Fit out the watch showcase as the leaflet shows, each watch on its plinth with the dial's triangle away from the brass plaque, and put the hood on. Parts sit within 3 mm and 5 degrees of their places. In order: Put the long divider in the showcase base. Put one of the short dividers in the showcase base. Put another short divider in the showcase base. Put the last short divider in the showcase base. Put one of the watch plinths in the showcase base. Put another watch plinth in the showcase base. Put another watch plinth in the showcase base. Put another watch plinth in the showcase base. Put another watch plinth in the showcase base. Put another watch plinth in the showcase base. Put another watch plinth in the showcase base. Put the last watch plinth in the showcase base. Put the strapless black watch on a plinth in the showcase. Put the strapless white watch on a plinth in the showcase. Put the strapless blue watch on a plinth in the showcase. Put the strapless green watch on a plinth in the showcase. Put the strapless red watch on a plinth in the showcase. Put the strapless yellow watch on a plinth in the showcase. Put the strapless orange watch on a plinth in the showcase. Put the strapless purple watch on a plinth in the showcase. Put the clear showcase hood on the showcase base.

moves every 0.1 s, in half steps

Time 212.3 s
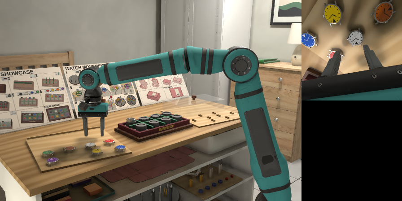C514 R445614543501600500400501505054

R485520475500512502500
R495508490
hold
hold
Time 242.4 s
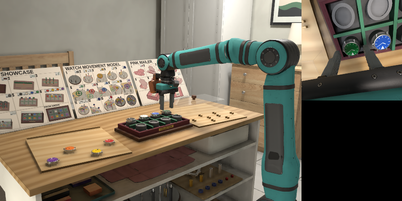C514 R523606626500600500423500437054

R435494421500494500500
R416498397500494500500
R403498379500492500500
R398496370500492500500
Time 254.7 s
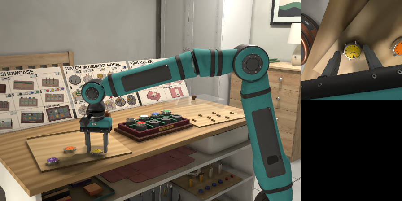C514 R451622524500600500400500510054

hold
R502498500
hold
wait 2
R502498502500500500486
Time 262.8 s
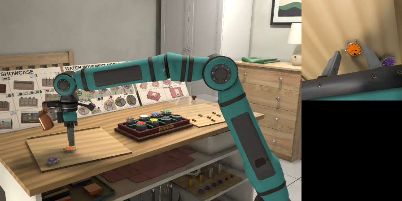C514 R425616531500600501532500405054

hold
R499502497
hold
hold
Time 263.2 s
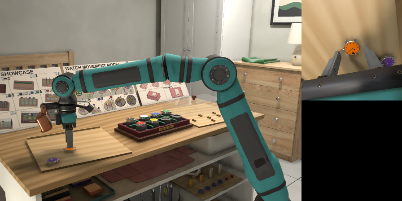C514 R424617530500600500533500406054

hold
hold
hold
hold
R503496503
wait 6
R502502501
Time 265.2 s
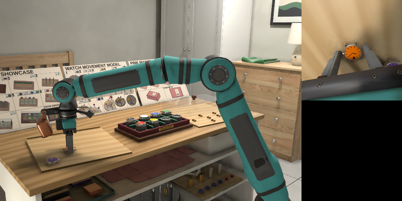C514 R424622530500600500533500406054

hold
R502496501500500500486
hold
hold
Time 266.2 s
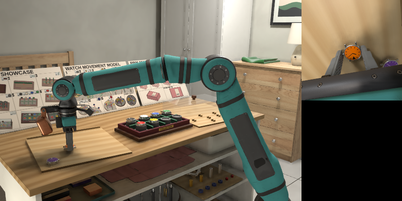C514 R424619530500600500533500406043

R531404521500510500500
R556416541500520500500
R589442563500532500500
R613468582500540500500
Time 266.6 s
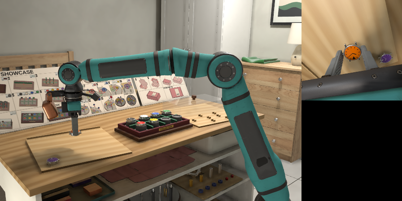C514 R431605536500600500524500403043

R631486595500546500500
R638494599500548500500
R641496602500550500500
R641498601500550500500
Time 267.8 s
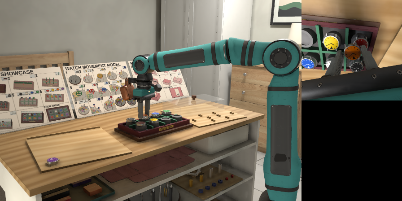C514 R498604584499600499444499417043

R632498594502546499500
R617502583502542499500
R589512562501530499500
R560520542501520499500
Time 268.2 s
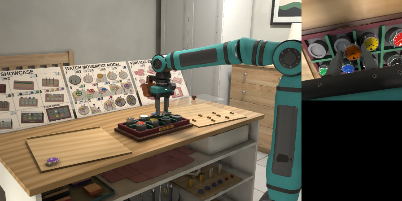C514 R517605598499600499425499433043

R531524522501510499500
R513520509
hold
R503504500501500498500
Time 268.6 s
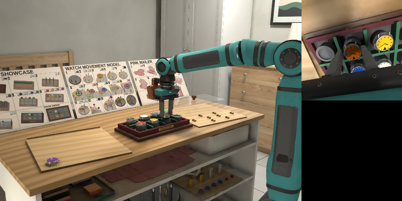C514 R521608601499600500423499437043

hold
hold
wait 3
R500498497
R498498496
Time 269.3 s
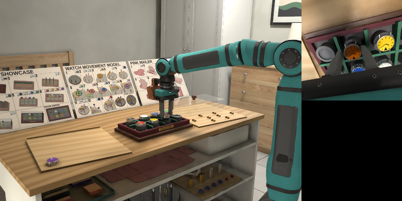C514 R521609601500600500423500437043

hold
hold
hold
R503500497502500501500
R503502497
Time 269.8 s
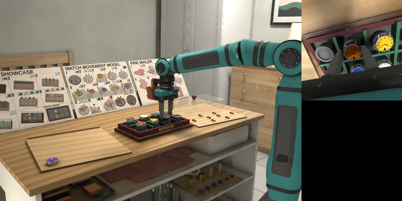C514 R521609601500600500423500437043

R504508495
R503510497
R501512498
hold
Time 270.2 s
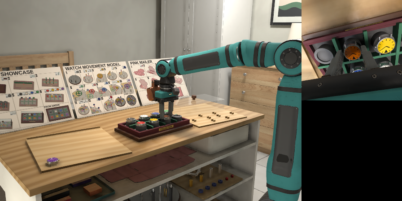C514 R521611601500600501423500437043

R501504498
hold
hold
R501500498500500500511
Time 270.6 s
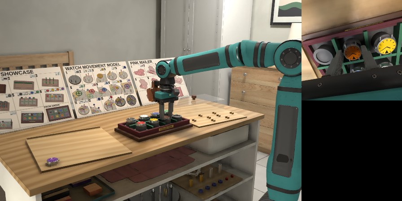C514 R521611601500600501423500437043

hold
hold
hold
R501496498
R501486498
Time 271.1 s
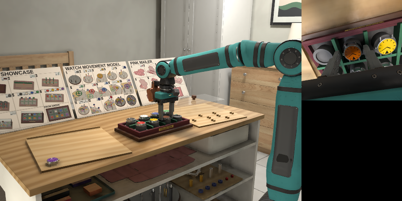C514 R521611601500600501423500437054

R501476498
R498466496
R494464492
R476472475500502500500
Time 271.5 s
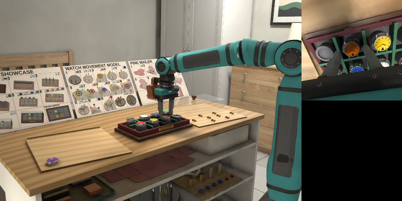C514 R520607600500600501423500437054

R456484456
R426492429500504500500
R402496408500504500500
R387498392500506500500
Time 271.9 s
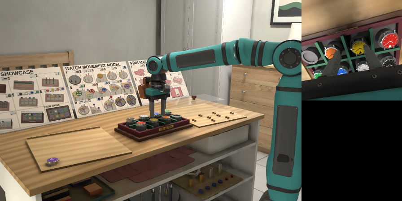C514 R508605589500600501421501438054

R379500385
R377498382499506502500
R376498383499506502500
R373498382499506502500
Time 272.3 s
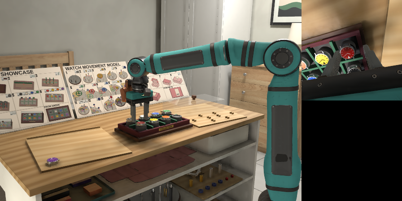C514 R488605571500600501419501441054

R374498380497506500500
R373498382497506500500
R375500382497506500500
R375500381499506502500
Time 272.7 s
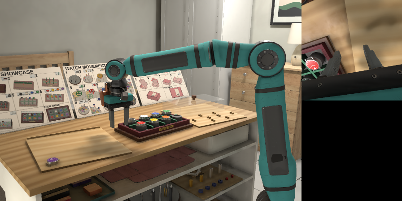C514 R468605551501600501417501444054

R376500384499506502500
R376498383499506502500
R375498384499506502500
R375498383499506502500
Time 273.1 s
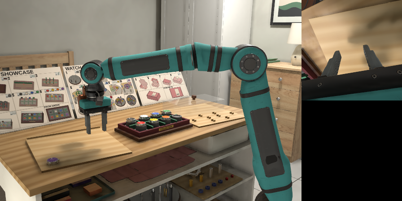C514 R447605532500600501416501446054

R376502383499506502500
R376514385499506502500
R379528388499506502500
R390546399
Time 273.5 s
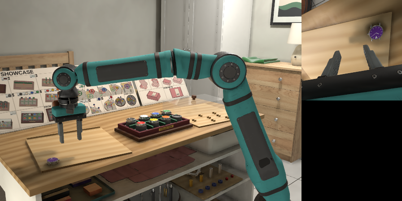C514 R427608514500600501414501449054

R408556415497504501500
R438550440
R463536465
R484516484499502502500
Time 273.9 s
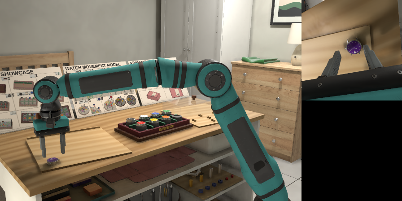C514 R416616504500600500413500450054

hold
hold
R502498501500500500500
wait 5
R503496504
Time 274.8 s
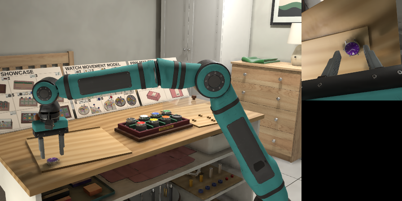C514 R416617503500600500413500451054

hold
hold
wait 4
R504502500
R504508500
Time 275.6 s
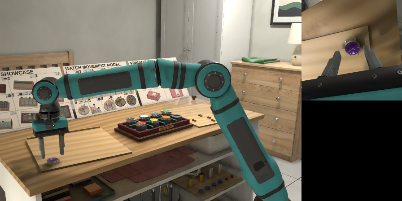C514 R416617504500600500413500451054

R503518499
R502526501
R502526501
R502518501
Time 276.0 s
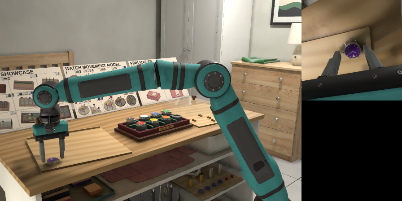C514 R416621504500600500413500451054

R502508501
hold
hold
hold
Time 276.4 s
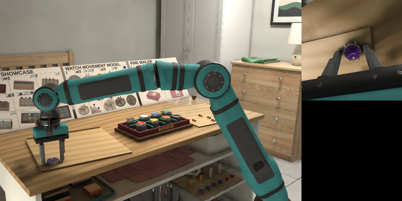C514 R416622504500600500413500451054

R503496502500500500486
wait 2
R503498499
R503496499
R503486499
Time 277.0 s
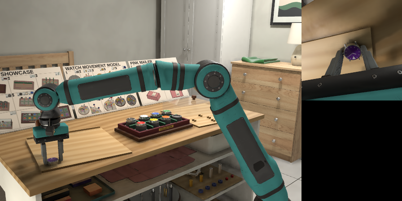C514 R416622504500600500413500451043

R502470501
R505438503
R511412509
R529404526
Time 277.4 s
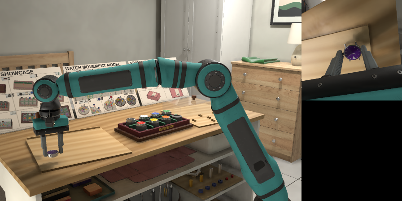C514 R416613504500600500413500451043

R551414545500498500500
R579442572500496500500
R602468592500496500500
R620486608500496500500
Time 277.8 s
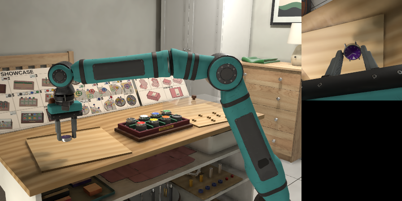C514 R429604516500600500414500449043

R628494614500496500500
R629496616500494500500
R631498616
R629496616500494500500
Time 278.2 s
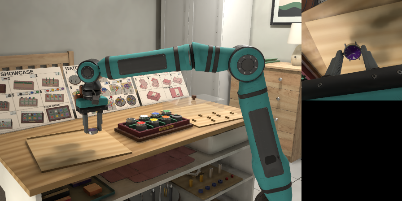C514 R449604534500600499415499447043

R630496616503494499500
R630496617503494499500
R630498617503494499500
R630496616
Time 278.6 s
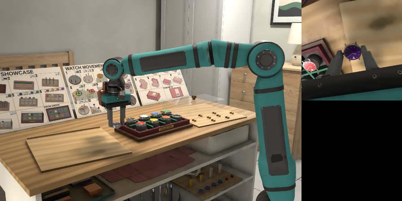C514 R470604553500600500417500444043

R629496617500494500500
R631496617
R630498618501494498500
R630498618
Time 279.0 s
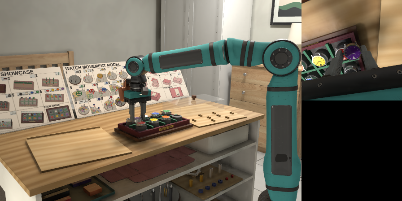C514 R491604572499600499419499442043

R629496616503494500500
R629496615503494500500
R629496616503494500500
R629498618501494498500
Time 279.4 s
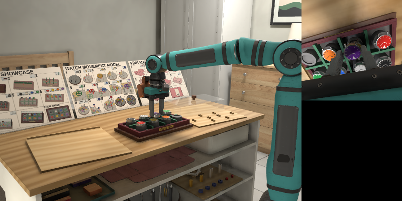C514 R512604591499600500421499439043

R628498616
R618498609501496498500
R606500595501496498500
R580510570
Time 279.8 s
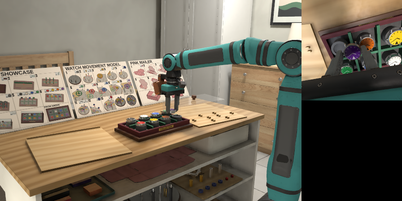C514 R530604608499600499422499437043

R554522548
R528524525
R511520512
R503510503
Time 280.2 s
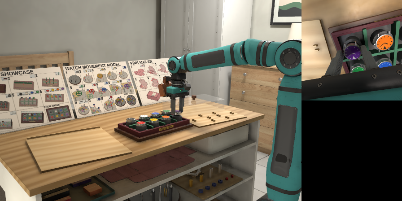C514 R535608613500600499422500437043

R501504498
hold
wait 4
R500498497
R499498494
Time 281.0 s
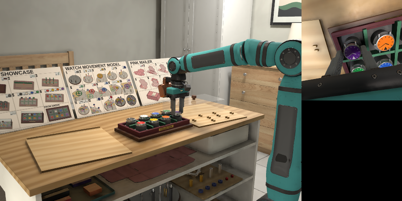C514 R535609613500600500422500437043

hold
hold
R501496498
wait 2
R501500498503498500500
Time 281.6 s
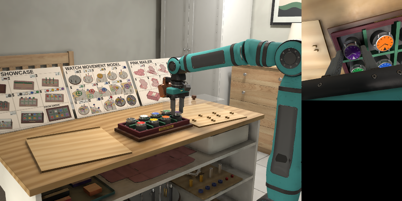C514 R535609613500600500422500437043

R501502498
R501508498
R501510498
R501512498
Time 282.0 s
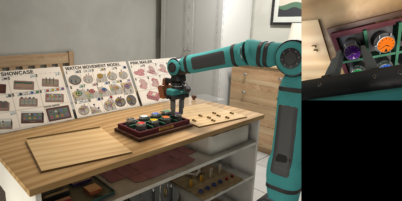C514 R535610613500600501423501436043

R501508498
hold
hold
hold
R501500498500500500514
